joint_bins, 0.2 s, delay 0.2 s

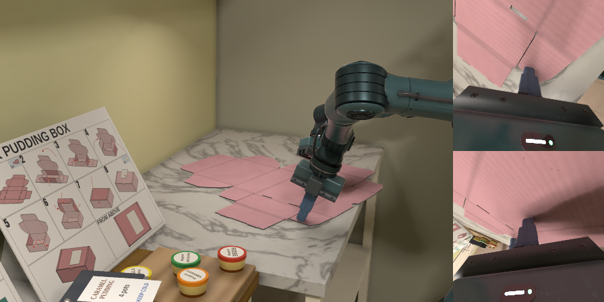R joints 60 38 -72 92 89 -63 90, 485 -70 20, 3 57 -82, -70 -58 -42, 0. L joints 101 31 -125 111 66 -56 -1, 465 120 17, 33 -2 -94, -94 0 -33, 0. Torso joints 369. Base. Camera 189 1359 549, 34 -90 -29, -93 -36 1

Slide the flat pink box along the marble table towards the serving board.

129 123 125 134 121 130 141 1 127 143 129 145 119 121 130 0 126 128 128 128
